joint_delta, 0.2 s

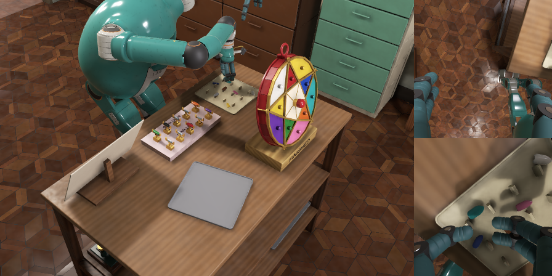R joints 124 23 -81 99 -89 89 -34, 399 94 32, 9 -8 -99, 71 -69 12, 24, tips 0 -22 129, 12 19 130, -12 19 131. L joints 114 115 -60 122 -62 103 -51, 362 379 211, 1 0 -100, 0 -100 0, 126, tips 0 75 145, 12 -74 147, -12 -74 147. Torso joints 364. Base. Camera 1063 -1255 1090, -35 64 -68, 87 50 2

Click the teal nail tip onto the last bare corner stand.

R493513503515488479308494t500503498i500495498m500495498 L500499500500500500500500
